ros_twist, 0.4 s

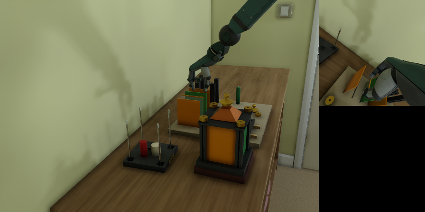R 547 -350 963, 0 0 -100, 79 -61 0, 21, tips 15 22 125, 15 73 126, 6 43 74. Base. Camera 750 738 1353, -4 -92 -38, -100 6 -6

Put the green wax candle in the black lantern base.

twist: {linear: {x: -0.171, y: -0.148, z: -0.019}, angular: {x: -0.06, y: 0.04, z: -0.29}}
gripper: {position: 0.021}
thumb: {thumb_x: 0.000, thumb_y: 0.000, thumb_z: 0.000}
index: {index_x: 0.000, index_y: 0.000, index_z: 0.000}
middle: {middle_x: 0.000, middle_y: 0.000, middle_z: 0.000}
cmd_vel: {linear: {x: 0.000, y: 0.000}, angular: {z: 0.000}}
